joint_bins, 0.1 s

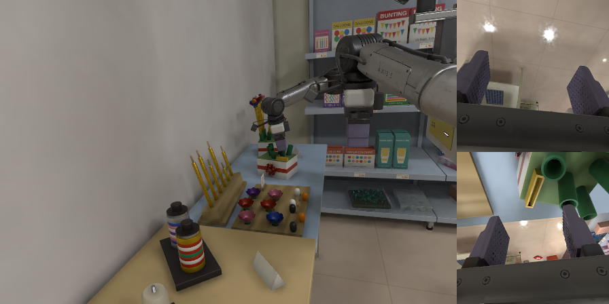R joints 98 25 -109 76 102 -89 37, 600 -177 163, -15 -14 -98, 19 -97 11, 65. L joints 111 73 -83 131 113 -106 61, 342 327 342, 0 0 -100, 0 -100 0, 94. Torso joints 281. Base. Camera 386 1003 525, 35 -89 -30, -94 -33 -9

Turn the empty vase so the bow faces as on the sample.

128 133 128 136 125 137 151 164 128 128 128 128 128 128 128 255 128 128 128 128
